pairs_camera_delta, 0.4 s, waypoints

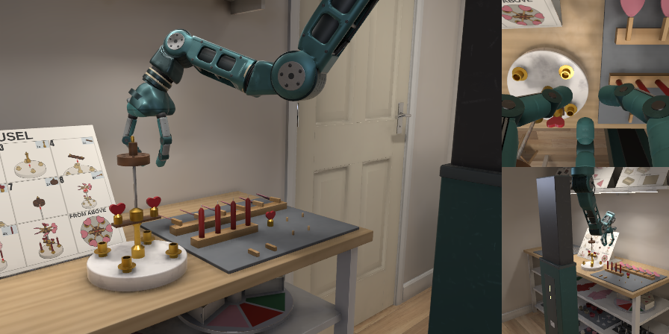R -208 -17 948, 3 99 14, 98 -5 18, 31, tips 0 -23 152, 21 12 153, -20 12 152. Base. Camera 1162, 0 -98 -18

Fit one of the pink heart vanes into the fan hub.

position x=+24 y=+108 z=+107 rotation rx=+1.0 ry=+29.1 rz=+4.6 grip=+1 thumb thumb_x=+0 thumb_y=+0 thumb_z=+0 index index_x=+0 index_y=+0 index_z=+0 middle middle_x=+0 middle_y=+0 middle_z=+0 | base forward=+0 left=+0 turn_left=+0.0
